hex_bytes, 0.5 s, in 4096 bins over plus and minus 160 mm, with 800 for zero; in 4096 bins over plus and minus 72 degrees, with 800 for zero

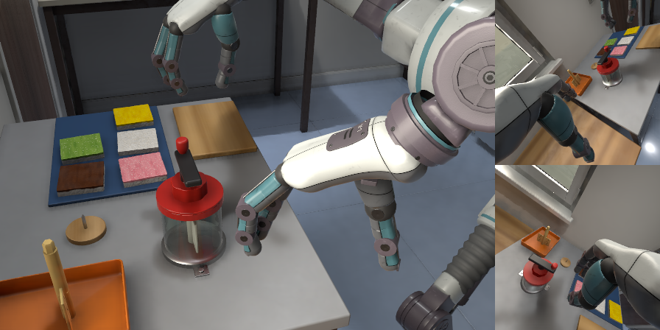R -76 338 751, -1 100 0, -96 -1 -29, 48, tips 21 24 153, 30 92 155, 5 92 155. L 80 370 397, -1 100 0, 96 1 -26, 119, tips 21 13 152, 30 -130 153, 5 -131 155. Base. Camera 599, 0 56 83, 100 0 0

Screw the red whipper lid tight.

4B365B7E2800800800987800800800800800800800800800800800800800800800000800800800800800800800800800800800800
